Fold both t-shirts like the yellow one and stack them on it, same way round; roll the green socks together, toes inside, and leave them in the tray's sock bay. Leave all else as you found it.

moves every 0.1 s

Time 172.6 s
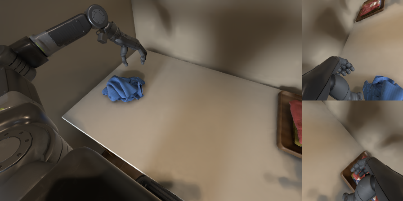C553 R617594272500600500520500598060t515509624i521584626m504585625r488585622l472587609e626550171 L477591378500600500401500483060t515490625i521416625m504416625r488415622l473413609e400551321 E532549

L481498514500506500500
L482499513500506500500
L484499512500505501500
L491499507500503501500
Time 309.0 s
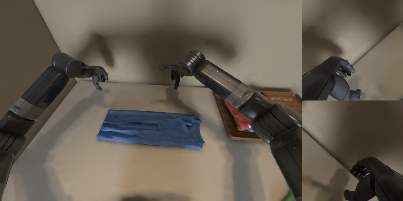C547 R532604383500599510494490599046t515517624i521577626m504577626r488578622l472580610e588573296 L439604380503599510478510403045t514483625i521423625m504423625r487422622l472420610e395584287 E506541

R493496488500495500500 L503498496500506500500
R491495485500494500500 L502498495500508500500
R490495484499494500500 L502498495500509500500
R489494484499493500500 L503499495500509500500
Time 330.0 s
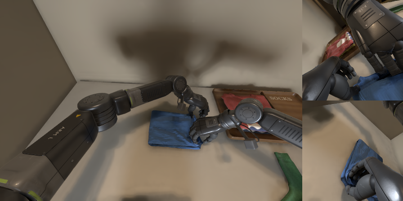C547 R554627313504600500401504512023t515528625i521566626m504566625r488566622l472568609e629572258 L557626345513599499401513509023t515472624i521434625m504434625r487434622l473432609e461575311 E506541

R514492498499500495500t500496500i500504500m500504500r500504500l500504500 L513492498499498494500t500504500i500496500m500496500r500496500l500496500e505497500
R512484497t500498500i500501500m500501500r500501500l501502500 L509484499500496496500t500502500i500498500m500498500r500498500l500498500
R509474495500500501500t500493500i500506500m500507500r500506500l501506500 L502474501500493498500t500505500i500495500m500495500r500495500l500495500
R507466495501500504500t500498500i500501500m500501500r500501500l500501500 L494465503500491499500t500502500i500498500m500498500r500498500l500498500
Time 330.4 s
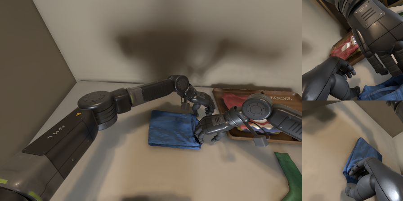C547 R560622312509600499401510512031t515524625i521570626m504570625r488570622l473573609e631568256 L562620345520598499402521503031t515476624i521430625m504430625r487429622l473427609e461572312 E506541

R506461494501499505500t500494500i500506500m500506500r500506500l500506500 L483460506500488501500t500506500i500494500m500494500r500494500l500494500
R505461494501500505500t500499500i500501500m500501500r500501500l500501500 L473460507500486502500t500502500i500498500m500498500r500498500l500498500
R503466495500500505500t500493500i500507500m500507500r500507500l500507500 L465464507500485502500t500505500i500495500m500495500r500495500l500495500e462467507
R501475495500500504500t500489500i500510500m500510500r500510500l501507500 L462471506500486502500e463469504
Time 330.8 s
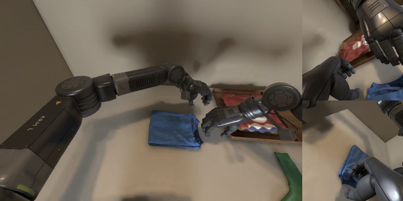C547 R562607310502600500401502512040t515519625i521574626m504575625r488575622l473577609e634563251 L553605348519598503403519486040t515481624i521425625m504425625r487425622l473423609e448561316 E506541

R500486497500500503500t500485500i500515500m500515500r500514500l501512500 L474483504499491502500
R499494499r500511500 L488493501
hold
Rl499503499
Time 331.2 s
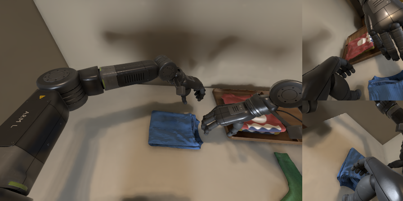C547 R562604310499600500401499512069t514505625i521589626m504589625r487589622l473589609e634563250 L547602349517599503404517478046t514483624i521423625m504422625r487422622l473420609e442556316 E506541

hold
hold
hold
R498499499 L498499499
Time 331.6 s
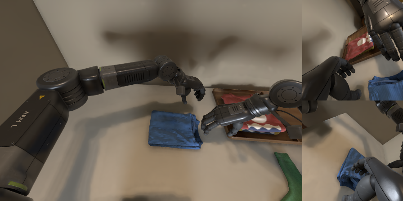C547 R562604310500600500401500512070t514504625i521589626m504589625r487590622l473590609e634563250 L547602349517599503404517478046t514483624i521423625m504422625r487422622l473420609e442556316 E506541

R498499499
hold
hold
R495499502t501498500i500502500m500501500r500502500l500503499 L490497501500497500500
R490499505t501496500i500504500m500503500r500504500l500505498 L480496503500494500500t501501500
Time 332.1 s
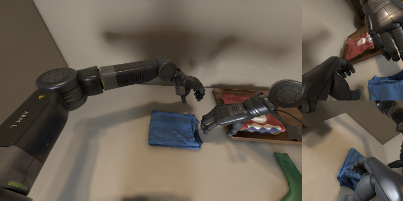C547 R561604310499600500401499512071t515504625i521590626m504590625r487590622l473590609e634563251 L546602349516599503404517477046t514483624i521423625m504422625r487422622l473420609e441556316 E506541

R486499508t500497500 L473495505499492499500
R485500508t500497500i500503500m500504500r500503499l500504499 L471496504498491499500i500499500m500499500r500499500l500499500
R484500509t500497500i500502500r500502499l499504499 L470496505498490500500t500501500e475491496
R484501510t500496500i500503500m500504500r500503500l499504498 L470496505499490501500
